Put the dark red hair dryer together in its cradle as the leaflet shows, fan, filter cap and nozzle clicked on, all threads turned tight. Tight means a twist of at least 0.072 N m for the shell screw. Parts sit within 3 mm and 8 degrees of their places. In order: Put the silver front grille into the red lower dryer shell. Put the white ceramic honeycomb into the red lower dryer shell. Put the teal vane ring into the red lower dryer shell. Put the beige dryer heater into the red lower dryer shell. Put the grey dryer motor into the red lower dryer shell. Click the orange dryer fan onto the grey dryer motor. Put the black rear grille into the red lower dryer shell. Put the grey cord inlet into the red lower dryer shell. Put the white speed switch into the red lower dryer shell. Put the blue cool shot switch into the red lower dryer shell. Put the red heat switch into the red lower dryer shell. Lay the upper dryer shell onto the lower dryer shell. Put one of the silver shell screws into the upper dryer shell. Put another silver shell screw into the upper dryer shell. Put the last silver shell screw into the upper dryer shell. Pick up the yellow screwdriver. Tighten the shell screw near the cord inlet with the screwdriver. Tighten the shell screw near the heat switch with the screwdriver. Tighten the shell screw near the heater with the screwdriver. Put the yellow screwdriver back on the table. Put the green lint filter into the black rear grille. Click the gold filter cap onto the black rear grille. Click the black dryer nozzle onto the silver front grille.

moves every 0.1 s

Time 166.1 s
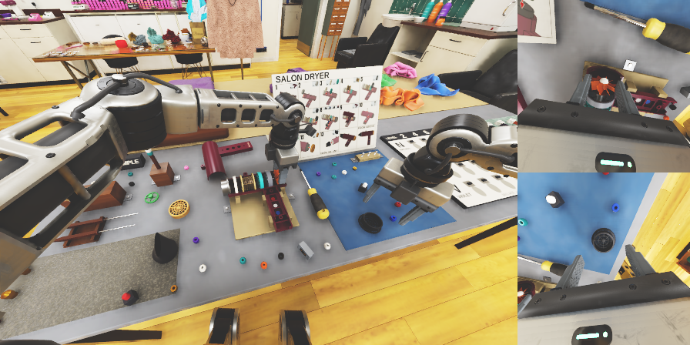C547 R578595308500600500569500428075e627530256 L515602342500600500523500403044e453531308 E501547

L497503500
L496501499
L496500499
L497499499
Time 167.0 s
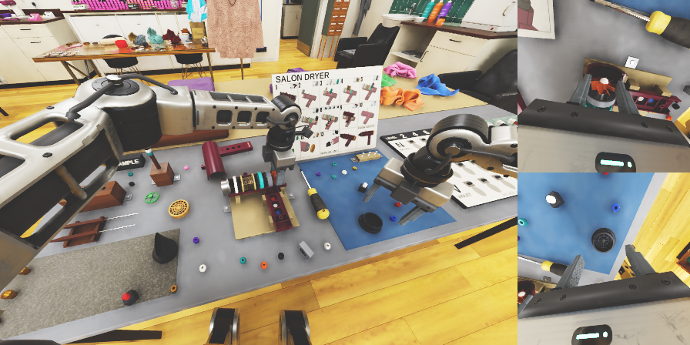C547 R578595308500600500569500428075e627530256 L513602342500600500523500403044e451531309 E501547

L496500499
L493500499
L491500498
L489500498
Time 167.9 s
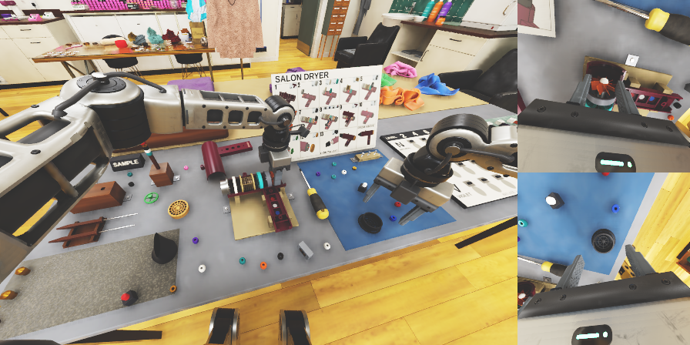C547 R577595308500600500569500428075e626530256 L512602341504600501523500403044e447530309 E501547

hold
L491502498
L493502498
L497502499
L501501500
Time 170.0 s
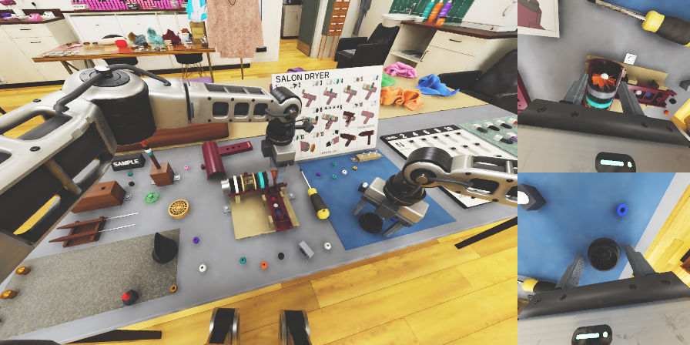C547 R578612308500600500569500428075e625533259 L513596341500600500522500403056e450528309 E501547

L500478500
L500485500
L500493500
hold
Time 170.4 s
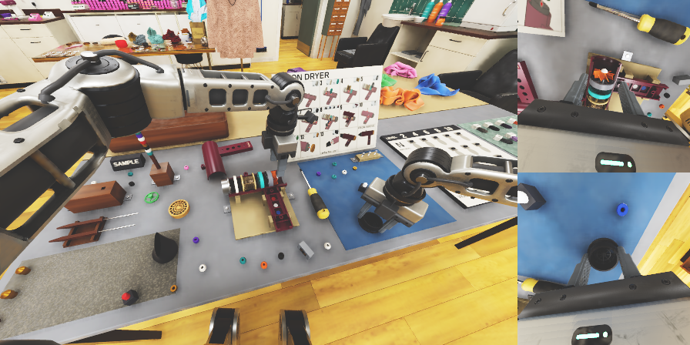C547 R578612308500600500569500428048e625533260 L513591341500600500522500403056e449525309 E501547

R501500500500500500493
R501500500500500500504
hold
hold
R499488500 L502496495501504498480
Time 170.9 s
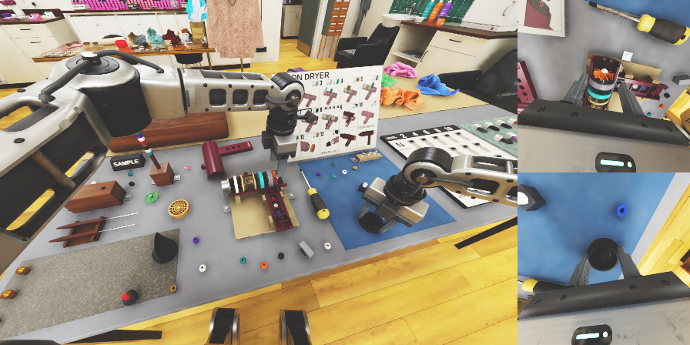C547 R578612308500600500569500428048e625533259 L513591341500600500522500403056e449525309 E501547

R496476500498500501500 L505492489503510496500
R482469502492500508500 L508484481507518494500
R467470504486500515500 L511479474511525493500e480481498
R455471506481500521500 L513476471513529493500
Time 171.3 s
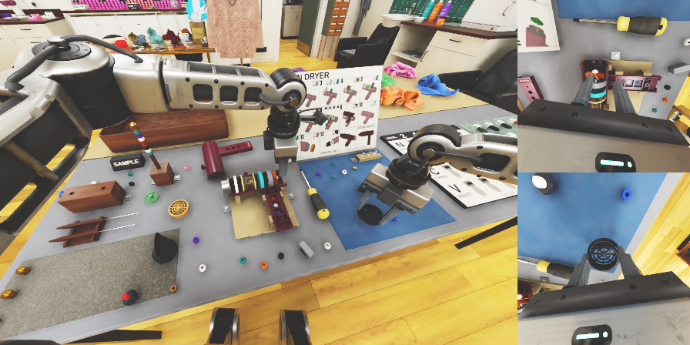C547 R571600309489599489569500428048e624531263 L516585334509599509498510400036e443520308 E501547

R448472507478499524500 L513476470514529493500
R445472508476499525500e477503539 L514475470515529494500
R446472507476500525500e474505538 L514475469516528495500
R447471507477501525500e473510534 L514475469517527497500
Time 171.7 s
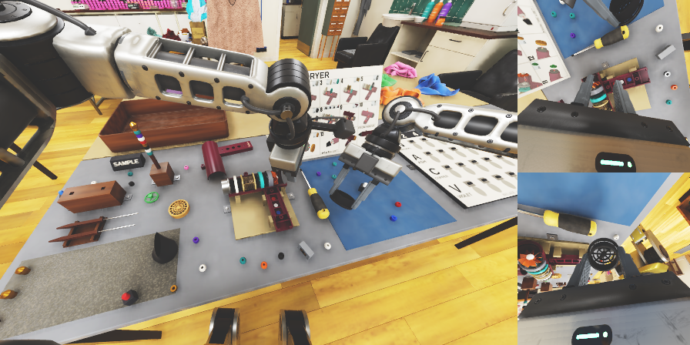C547 R548588312457580458570499428048e615532278 L522574321525594524460533415036e437512307 E501547

R451472508478501524500 L513476471517525498500
R462478506483500519500 L510482478514519499500
R475485504488500513500 L506489486509513499500
R488492502 L503494493
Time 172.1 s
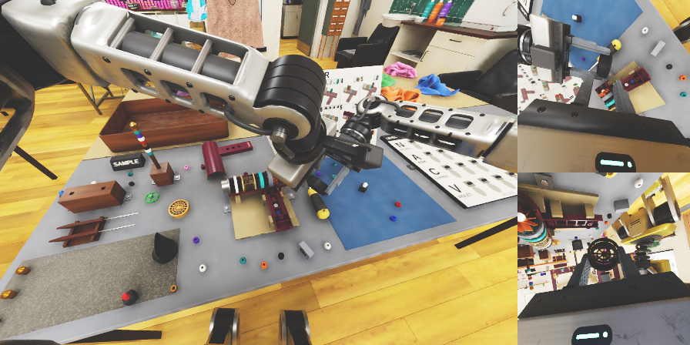C547 R532579315439552440570500428048e605538288 L526566311535587535439549438036e437506305 E501547

R496497501498500502500 L501498497501502500500
hold
hold
L503507504
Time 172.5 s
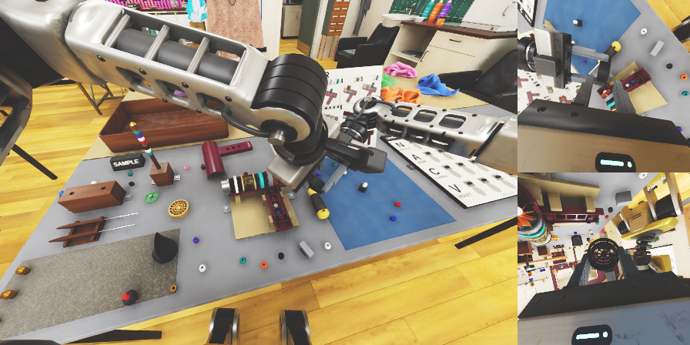C547 R531578315438550439570500428048e604538289 L527566311536587535437550440036e437506305 E501547

L507514508499499500500
L508518509
L506516507
L504511504
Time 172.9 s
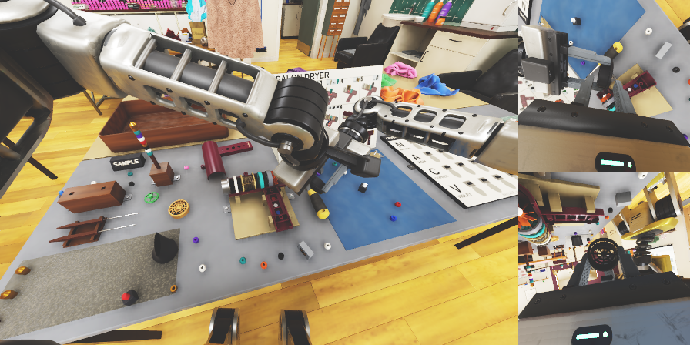C547 R531578315438550439570500428048e604538289 L529572314536587534438549439036e440510306 E501547

L503507503
hold
hold
hold
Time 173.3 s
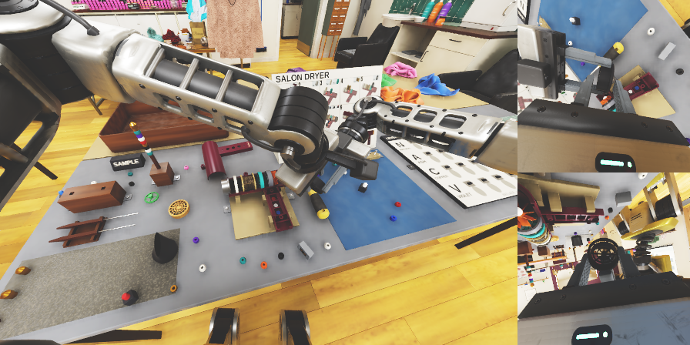C547 R531578315438550439570500428048e604538289 L530574315536587534438549439036e441511307 E501547

L500500500500500500480
hold
L500500500
hold
L500500500500500500492
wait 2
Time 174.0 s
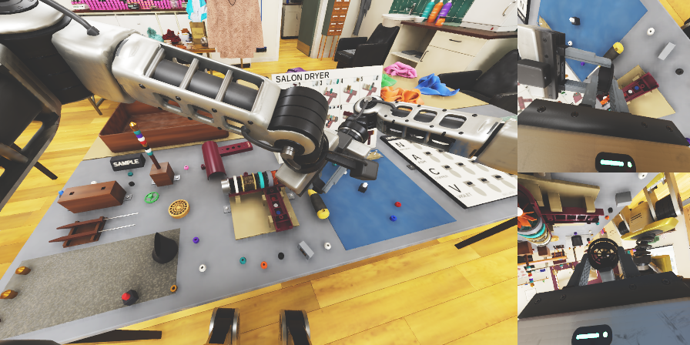C547 R531578315438550439570500428048e604538289 L530574315536587534438549439021e441511307 E501547

R500500500500500500527
hold
hold
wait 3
R502499502
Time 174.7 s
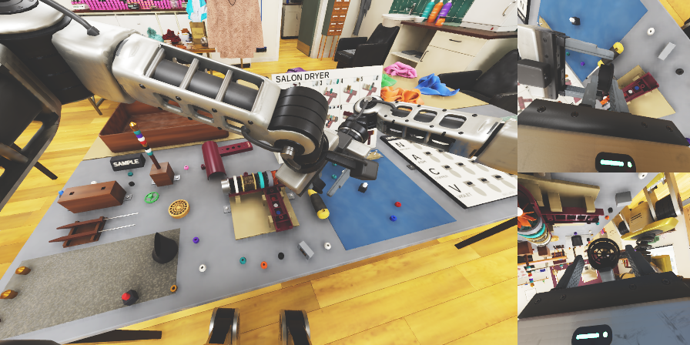C547 R531578315438550439570500428075e604538289 L530574315536587534438549439021e441511307 E501547

R505496505
R510492509 L499496502500502503500
R515488515 L497488505498506507500
R517487516 L495475510496511512500
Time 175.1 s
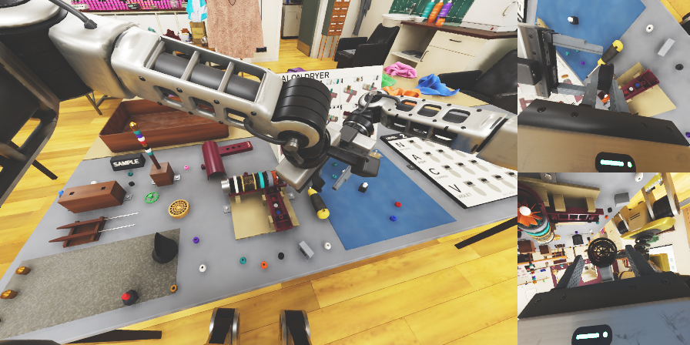C547 R535575319438550440570500428075e603537290 L530572316533589532433546441021e441510306 E501547

R513490512 L492461515493517518500
R507496501501500498500 L492457517490521521500
R502503489504501495500 L491463518489521520500
R499510474508502490500 L491483519490518515500
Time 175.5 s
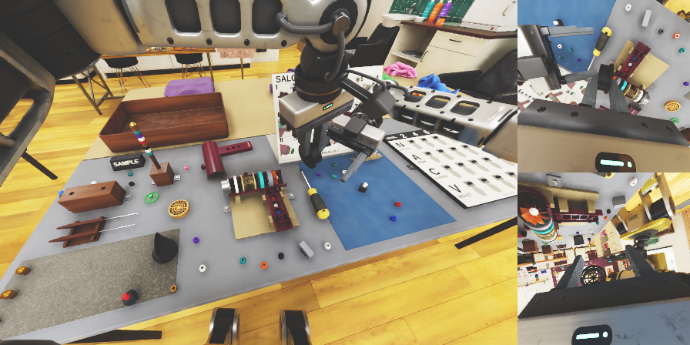C547 R538573320439553441569500428075e605535288 L526556323513598513411517458021e448503304 E501547

R497516460511502485500 L492506520492514510500
R496519452514502481500 L492527523495509507500
R495521451516503479500 L493544525497506504500
R494522455517503477480 L493555526498504503500
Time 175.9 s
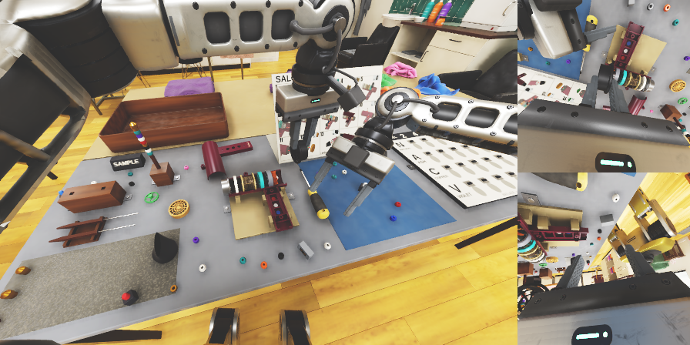C547 R537581301455578457566497425075e615530277 L523565332503600502404504472021e453511306 E501547

R491523464518503476500 L493559527499503502500
R487523475519504476500 L494553524499503502500
R484523485521505476500 L495540518
R485520493520505478500 L497525511500501501500
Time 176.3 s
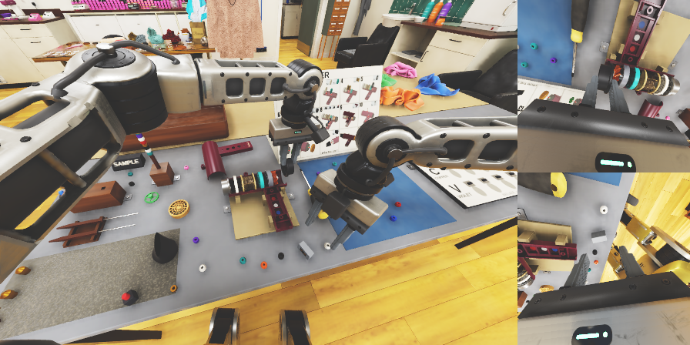C547 R532591289484597484560497420055e610525283 L520587342500600500403500476021e457523308 E501547

R489514498515504484500e464491533 L498510505
R493508500510502491500e473493521 L500502501
R497504500504501496500
hold
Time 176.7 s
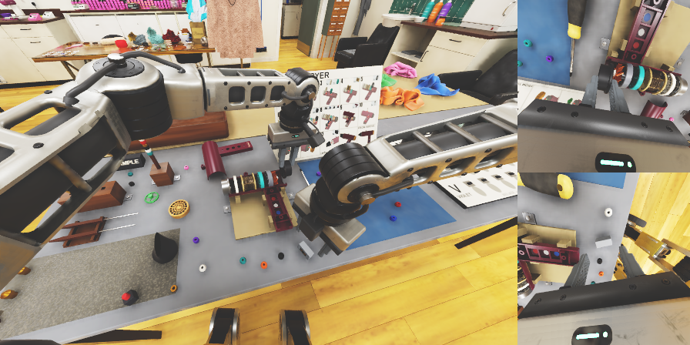C547 R529595289500600501557500418055e598522294 L520589343500600500403500476021e458525308 E501547

hold
R500500500500500500500
hold
hold
L500506501
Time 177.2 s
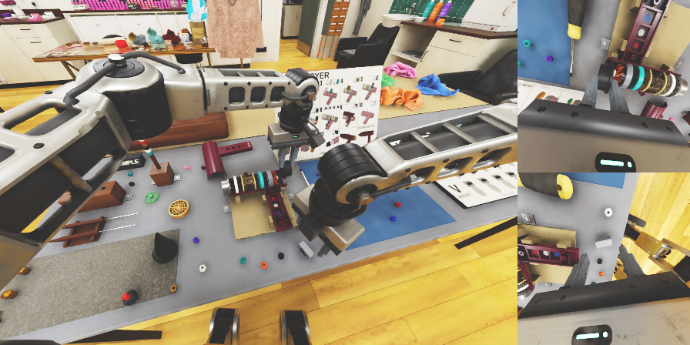C547 R528595289500600500557500418055e598522294 L520590343500600500403500476021e458525308 E501547

L501512502
L501516501
L500515501
L500513500
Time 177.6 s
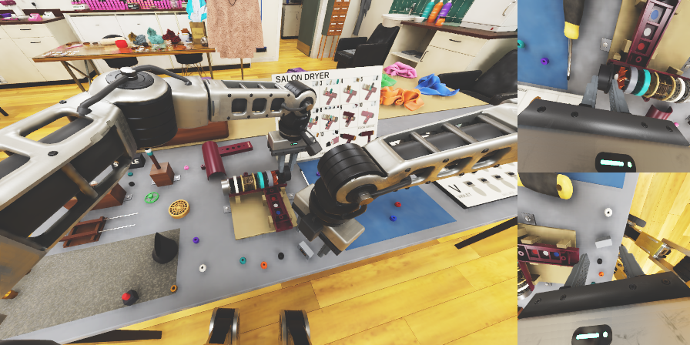C547 R528595289500600500557500418055e598522294 L520596343500600500403500476021e459528308 E501547

L500510500500501499500
L500507500
L500505500500500500500
L500503500
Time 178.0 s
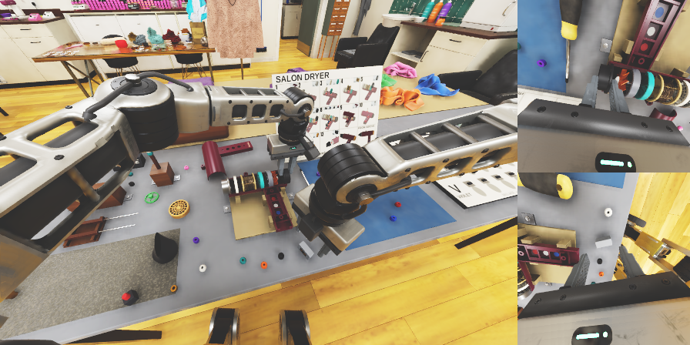C547 R529595289500600500557500418055e598522294 L520599343500600500403500477021e459530308 E501547

hold
hold
R500505500 L500500500500500500510
R501512500 L500500500500500500504
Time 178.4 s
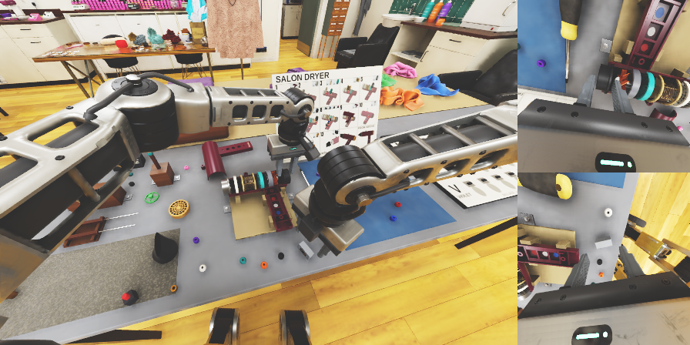C547 R529597289500600500557500418055e598523294 L520599343500600500403500477031e459530308 E501547

R501522500
R501529500 L500499500
R501527500 L500495500
R500520500 L500489500
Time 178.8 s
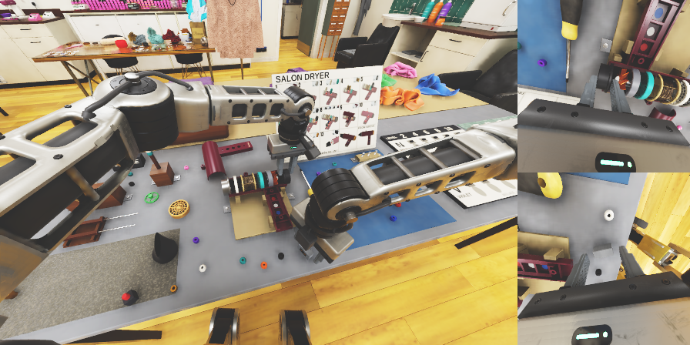C547 R529607289500600500557500418055e597530294 L520598343500600500403500477025e459530308 E501547

R500513500 L500481500
R500507500 L500475500
R500503500 L500478500
L500485500
